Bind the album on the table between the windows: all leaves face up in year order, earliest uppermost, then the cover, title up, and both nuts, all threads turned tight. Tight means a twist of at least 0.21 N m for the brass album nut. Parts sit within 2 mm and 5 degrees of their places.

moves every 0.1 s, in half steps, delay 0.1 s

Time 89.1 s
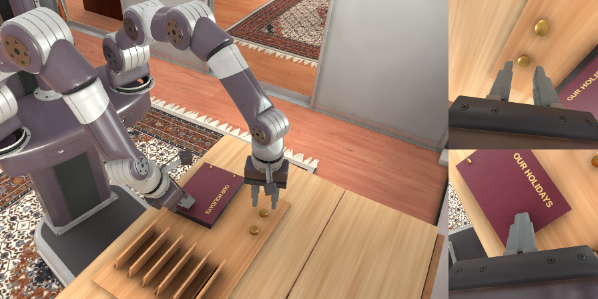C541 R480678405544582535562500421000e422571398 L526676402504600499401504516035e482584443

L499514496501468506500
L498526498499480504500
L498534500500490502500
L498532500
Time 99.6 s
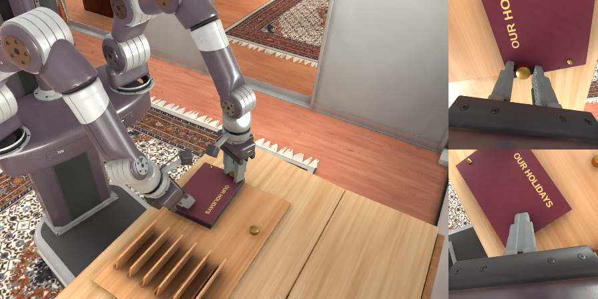C541 R480678405544582535562500421000e422572398 L508677428499600500430500571031e474569456

L498502500500384500500
L500502500500386500500
L500500500502386498500
L498500502502386498500
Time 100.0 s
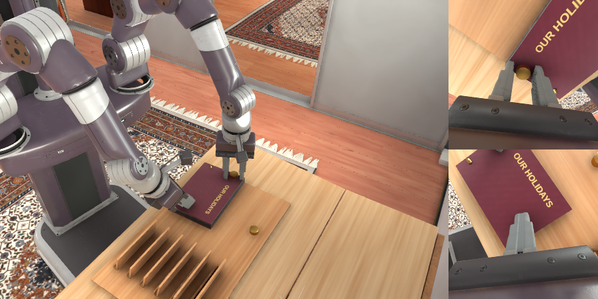C541 R480678405544582535562500421000e422572398 L508677428500600500400500496031e474569456

L498502500500394500500
L500502500500432500500
L500502500500474500500
hold
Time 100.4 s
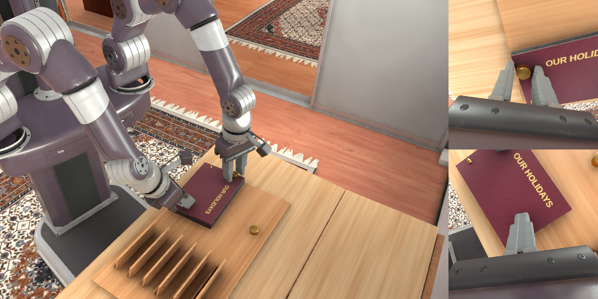C541 R480678405544582535562500421000e422572398 L508677428500600500421500439031e474569456

L498502500500500500469
hold
hold
hold
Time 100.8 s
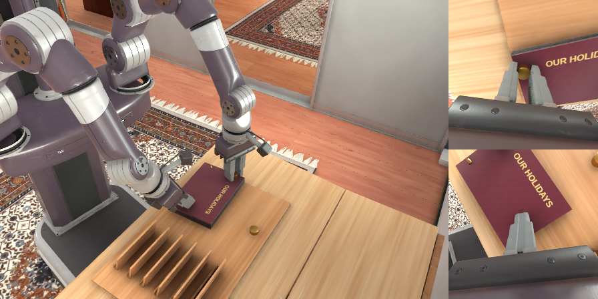C541 R480678405544582535562500421000e422572398 L508677428500600500421499439021e474569456

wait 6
L498502500500546500500
L498502500500592500500
L498502500498614500500
L498502500498614500500
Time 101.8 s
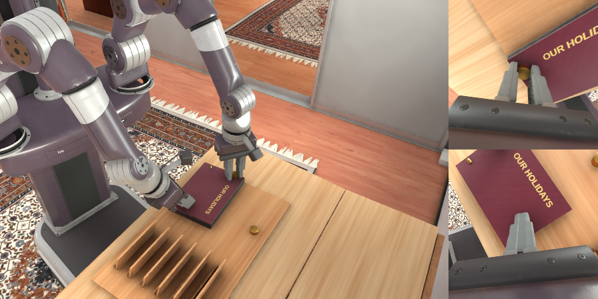C541 R480678405544582535562500421000e422572398 L508677428500600500403500477021e474569456

L498502500498614500500
L498502500498614502500
L498502500498614502500
L498502500498614502500
